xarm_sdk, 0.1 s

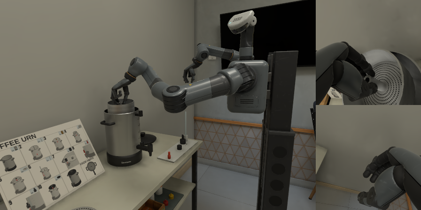R 401 -338 397, 1 0 -100, 87 -50 1, 30, tips 16 23 124, 26 70 125, 6 70 125, -13 40 66. L 676 179 332, 0 1 -100, -96 -29 0, 12, tips 17 -32 124, 25 -59 125, 6 -61 125, -13 -42 57. Base. Camera 116 1163 539, 33 -92 -20, -94 -33 -3
right.set_servo_cartesian([400.5, -338.3, 397.3, 179.6, 0.1, 60.1])
right.set_gripper_position(270)
right.move_thumb(16.4, 23.2, 123.8)
right.move_index(25.7, 70.3, 124.6)
right.move_middle(5.6, 70.0, 124.5)
right.move_ring(-13.1, 40.3, 66.4)
left.set_servo_cartesian([676.3, 178.8, 332.2, -179.8, 0.2, -73.0])
left.set_gripper_position(106)
left.move_thumb(17.1, -31.6, 123.5)
left.move_index(24.6, -59.1, 124.7)
left.move_middle(5.6, -61.0, 124.9)
left.move_ring(-13.5, -41.8, 57.0)
base.move(0.0, 0.0, 0.0)

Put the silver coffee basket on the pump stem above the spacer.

right.set_servo_cartesian([400.1, -337.8, 397.6, 179.5, 0.1, 60.1])
right.set_gripper_position(272)
right.move_thumb(16.6, 22.7, 123.4)
right.move_index(25.8, 70.4, 124.6)
right.move_middle(5.6, 69.4, 124.5)
right.move_ring(-13.3, 40.3, 65.8)
left.set_servo_cartesian([676.4, 178.7, 304.0, -179.8, 0.2, -73.0])
left.set_gripper_position(0)
left.move_thumb(18.1, -43.7, 120.3)
left.move_index(23.6, -52.6, 122.6)
left.move_middle(5.6, -54.0, 120.9)
left.move_ring(-13.5, -42.8, 56.0)
base.move(-0.1, 0.0, 0.0)
